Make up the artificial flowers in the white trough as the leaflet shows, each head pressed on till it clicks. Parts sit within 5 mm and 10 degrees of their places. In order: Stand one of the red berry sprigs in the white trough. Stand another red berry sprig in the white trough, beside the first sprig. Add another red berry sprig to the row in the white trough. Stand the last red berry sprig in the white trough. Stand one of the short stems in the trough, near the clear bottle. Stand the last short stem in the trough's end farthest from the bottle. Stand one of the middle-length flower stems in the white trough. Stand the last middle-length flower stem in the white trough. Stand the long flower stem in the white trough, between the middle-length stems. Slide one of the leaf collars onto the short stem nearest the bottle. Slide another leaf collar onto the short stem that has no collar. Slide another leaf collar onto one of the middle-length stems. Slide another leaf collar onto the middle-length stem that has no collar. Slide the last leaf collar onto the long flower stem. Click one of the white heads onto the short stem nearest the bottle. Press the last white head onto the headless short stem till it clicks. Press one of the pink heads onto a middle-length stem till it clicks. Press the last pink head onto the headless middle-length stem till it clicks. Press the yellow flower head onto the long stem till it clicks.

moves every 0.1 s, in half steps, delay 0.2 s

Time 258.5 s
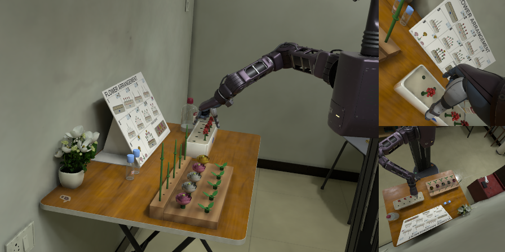C518 R528618632504598519402500520058t513492604i514587605m505537567r492534556l482533550e603548650

hold
R499498497t500501501i500501500
R497498493t500516501i500488500
R495494485t500513501
R489488466t500512501i500489500
R480478446499500502500t500508499i500490499
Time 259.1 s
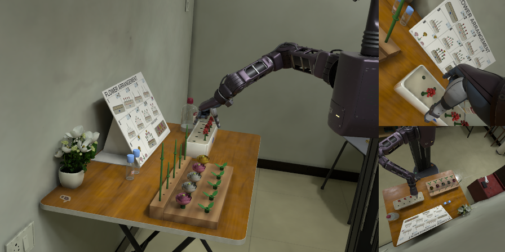C518 R527617632504598519402500520055t513492604i513583606m505536562r492534556l482533550e603548650

R470464428499498502500t500511500i500488500
R467454419496496502500i500488500e447474475
R469452423495496504500t500510500i500488500
R476458434493494503500t500509500i500495500
R483468453492492505500t500509500i500495500
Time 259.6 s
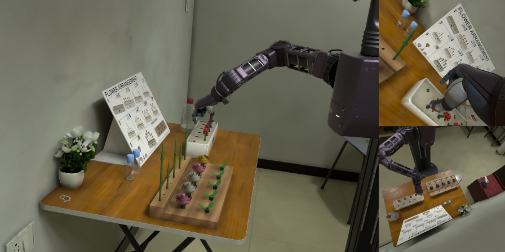C518 R522611619503598517402500519025t513511605i513563605m505536562r492534556l482533550e595546647

R486472462488490507500t500501499i500497499
R484472459487488508500t501505498i501491498m500500499r500500498l500500498
R478468445490490508500t500502500i500499500m500501500r499500500l500499500
R471464424491490506500t500507499i500496499m500500499r500500499l500500499
R465468408492492505500t500509499i500495499m500500498r500500497l500500498e442480460
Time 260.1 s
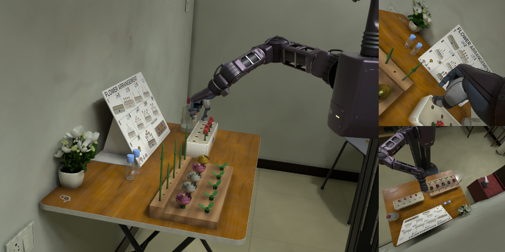C518 R517603607498599510401496513012t513520604i513554605m505536562r492534556l482533550e590542644

R460486400492494505500t500499500i500501500m500500501r500500501l500500501
R460506397494494506500t500502500i500498500m500500501r499500500l501500500
R462532404495496504500t499496501i499505501r500500502l500500502
R468548414495496504500i499503501m500500501
R478556438t500498501
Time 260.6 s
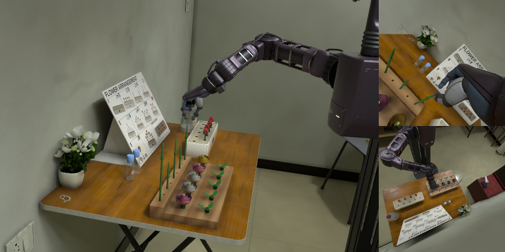C518 R509599586493600503400493507006t513526604i513552604m505536562r492534555l482533549e576540634

R486552460498498503500e472528470
R493536481
R498520492
hold
hold
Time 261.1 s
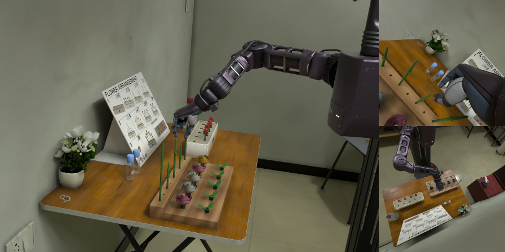C518 R503610572491600501401491505009t513524605i513554605m505536562r492534555l482533550e566546624

hold
R504508498
R504518498498498499500
R504530498
R503536499
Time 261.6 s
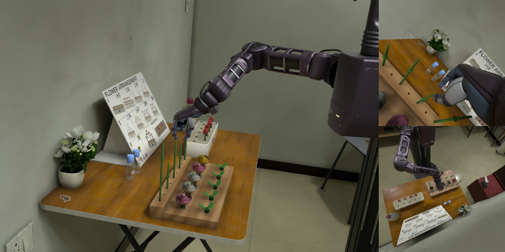C518 R503612572491600501401491505009t513524605i513554605m505536562r492534555l482533550e566547624

R504532498
R504522498
R501510498
hold
hold
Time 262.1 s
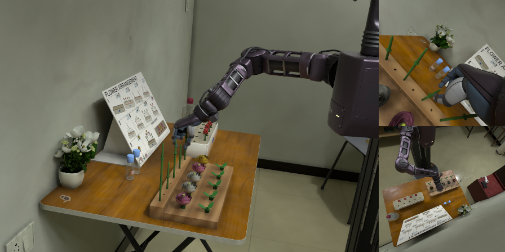C518 R504619572492600500400492504009t513524605i513554605m505536562r492534555l482533550e566552624

hold
Rt500506500i500496500
hold
Rt500506500i501495500
Rt500506500i501495500
Rt500505500i501495500
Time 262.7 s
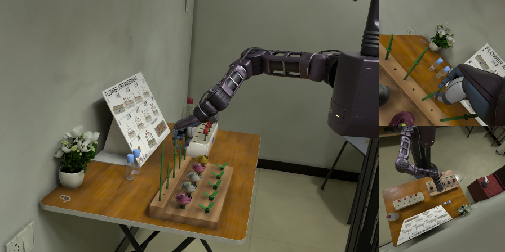C518 R503619572492600500400492504003t513528605i513551605m505536562r492534555l482533550e566552624

Rt500505500i500495500
Rt500505500i500495500
Rt500504498i500496498m500500499
Rt501505498i501495498m500500498r500500498l501500498
Rm500500497
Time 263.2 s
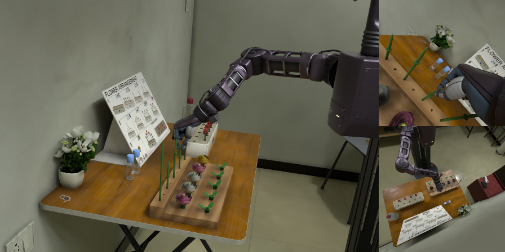C518 R503619572492600500400492504000t513533606i513547606m505536562r492534555l482533550e566552624

Rm500500497r500500497
Rt500505498l500500498
R502496497
R502490497m500500498r500501498
R501482498
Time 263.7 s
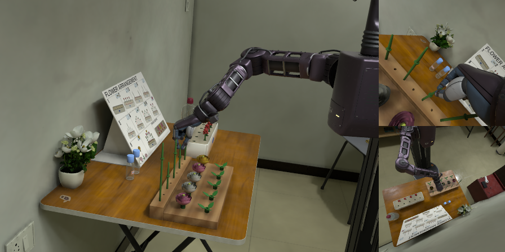C518 R503619572492600500400492504000t513533605i514547606m505536559r492534553l482533548e566552624

R503470499
R501456503e503470507
R497440508e508460510
R492430519e515454517
R492424531
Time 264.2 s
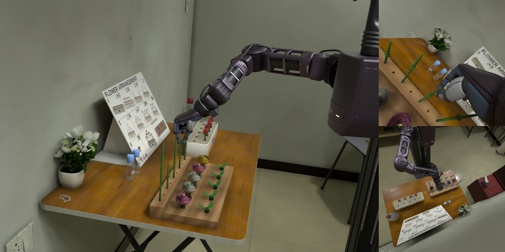C518 R503613572491600500400492504000t512533604i514547606m505536557r492535551l482533547e566549624

R489424546
R487422563
R489430579
R493438591
R499448600e554480542
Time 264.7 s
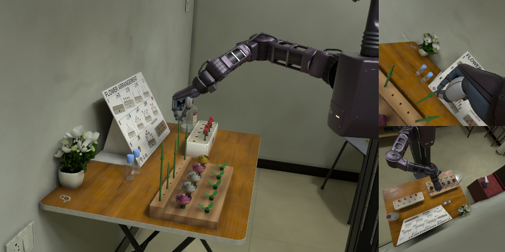C518 R501595583491600500400492504000t512533604i514547606m505536557r492535551l482533547e572539630

R507458607
R516468611502500501500
R525476612
R531480613
R535484611
